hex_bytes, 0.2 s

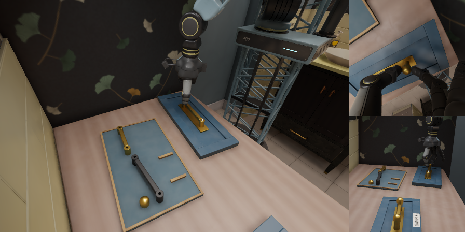R 68 387 635, 0 100 0, 9 0 100, 23, tips 0 -25 176, 30 123 158, 0 21 178, -30 124 157. Base. Camera 461, 3 61 79, 100 -5 0

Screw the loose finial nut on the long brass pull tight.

800800800800800800F6A8008E17B68007D182E8007097868007C2840800800800
